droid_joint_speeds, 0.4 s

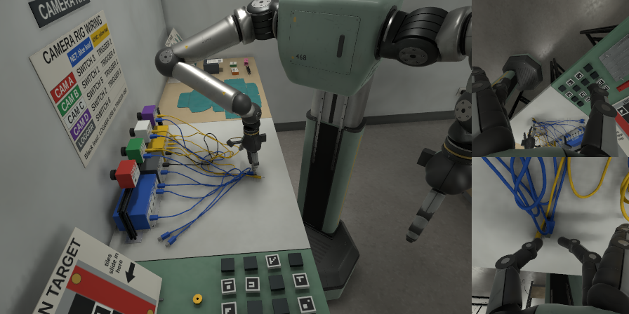R joints 73 40 -127 136 -62 -43 -54, 220 -188 57, 0 1 -100, -60 -80 -1, 24, tips 0 -22 145, 23 101 130, 0 20 147, -23 102 129. L joints 145 71 -139 125 -84 14 -51, 403 392 333, 1 0 -100, 99 -15 1, 126, tips 0 76 145, 23 -101 131, 0 -74 146, -23 -103 129. Torso joints 811. Base. Camera 923 345 791, -59 -52 -62, -63 78 -5

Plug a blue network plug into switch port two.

[-0.33, -0.08, 0.07, -0.14, 0.00, -0.20, -0.08, 0.77, 0.000, 0.000, 0.000, 0.000, 0.000, 0.000, 0.000, 0.000, 0.000, 0.000, 0.000, 0.000, -0.01, 0.00, 0.00, 0.00, 0.01, 0.00, 0.00, 0.00, 0.000, 0.000, 0.000, 0.000, 0.000, 0.000, 0.000, 0.000, 0.000, 0.000, 0.000, 0.000, 0.002, 0.000, 0.000, 0.000]
